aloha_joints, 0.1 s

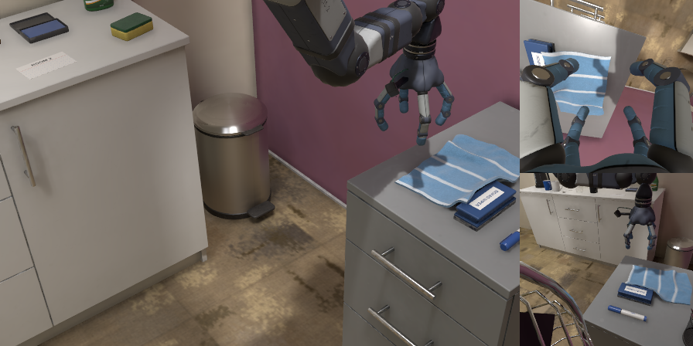R joints -15 27 69 1 -97 -46, 438 113 828, -1 0 -100, 50 86 0, 102, tips 0 -62 147, 56 0 147, 0 56 147, -56 0 147. Torso joints 442. Base. Camera -507 -713 1615, 46 66 -59, 80 -60 -5
[-0.255, 0.474, 1.208, 0.018, -1.689, -0.809, 0.68, 0.000, -0.062, 0.147, 0.056, 0.000, 0.147, 0.000, 0.056, 0.147, -0.056, 0.000, 0.147, 0.442, 0.000, 0.000, 0.000]

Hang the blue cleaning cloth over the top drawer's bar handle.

[-0.208, 0.489, 1.127, 0.016, -1.614, -0.757, 0.56, 0.000, -0.054, 0.147, 0.045, 0.000, 0.147, 0.000, 0.045, 0.147, -0.045, 0.000, 0.147, 0.442, 0.000, 0.000, 0.000]
